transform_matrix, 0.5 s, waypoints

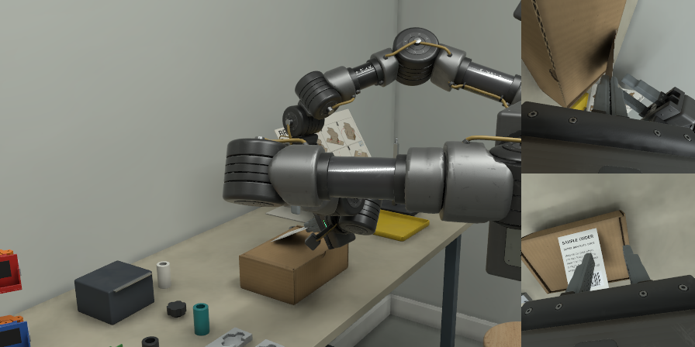R 620 -35 150, 3 -1 -100, -2 -100 0, 44. L 554 33 133, 80 -42 -43, 47 -1 88, 0. Base. Camera -123 1111 607, 58 -77 -27, -80 -60 -3
right matrix: 0.999 -0.021 0.033 0.620 -0.021 -1.000 -0.005 -0.035 0.033 0.005 -0.999 0.150; gripper: 0.044
left matrix: 0.371 0.469 0.802 0.554 0.909 -0.007 -0.416 0.033 -0.189 0.883 -0.429 0.133; gripper: 0.000
base: 0.000 0.000 0.000

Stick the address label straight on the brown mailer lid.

right matrix: 1.000 -0.020 0.005 0.629 -0.020 -1.000 -0.001 0.020 0.005 0.001 -1.000 0.117
left matrix: 0.378 0.468 0.798 0.544 0.906 -0.011 -0.423 0.033 -0.189 0.883 -0.429 0.102
